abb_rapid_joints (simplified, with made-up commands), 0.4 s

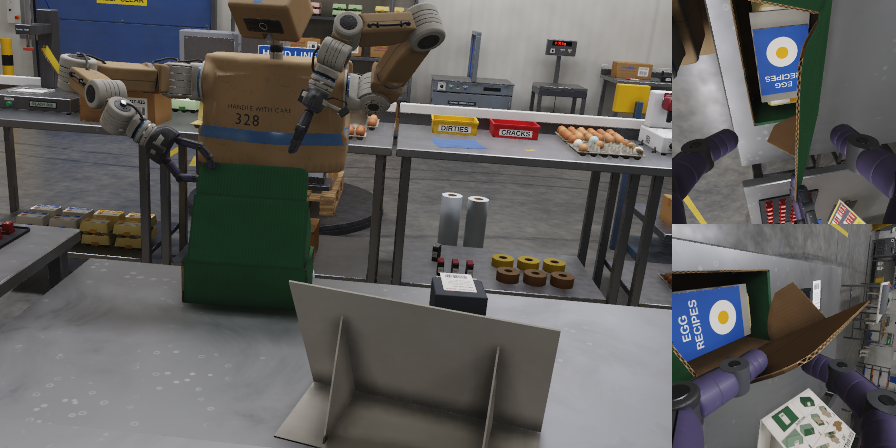R joints 99 47 -104 97 -29 40 74, 420 -105 296, -6 86 -51, 7 51 85, 22, tips 0 -20 146, 0 19 147. L joints 137 27 -111 113 -52 28 6, 383 99 362, 18 -35 -92, 98 2 18, 64, tips 0 40 146, 0 -40 146. Torso joints 545. Base. Camera 2029 283 693, -95 -4 -30, -6 100 6
T_ROB_R: MoveAbsJ [99.5,47.5,-103.7,97.4,-28.7,39.7,74.1], v10, fine, tool0;
T_ROB_R: g_MoveTo 22.5;
T_ROB_R: Set_thumb [0.0,-19.8,146.3];
T_ROB_R: Set_index [0.0,19.3,146.7];
T_ROB_L: MoveAbsJ [137.2,27.2,-110.6,112.6,-51.8,27.8,5.7], v10, fine, tool0;
T_ROB_L: g_MoveTo 63.8;
T_ROB_L: Set_thumb [0.0,40.5,146.0];
T_ROB_L: Set_index [0.0,-39.9,146.2];
Set_torso [545.3];
Set_base [0.0,0.0,0.0];

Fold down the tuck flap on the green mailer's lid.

T_ROB_R: MoveAbsJ [94.5,60.2,-108.8,122.2,-13.9,8.9,44.3], v300, fine, tool0;
T_ROB_R: g_MoveTo 22.4;
T_ROB_R: Set_thumb [0.0,-20.2,146.4];
T_ROB_R: Set_index [0.0,18.7,146.7];
T_ROB_L: MoveAbsJ [137.2,27.1,-110.7,112.4,-51.8,27.8,5.6], v10, fine, tool0;
T_ROB_L: g_MoveTo 64.3;
T_ROB_L: Set_thumb [0.0,40.5,145.7];
T_ROB_L: Set_index [0.0,-39.9,146.1];
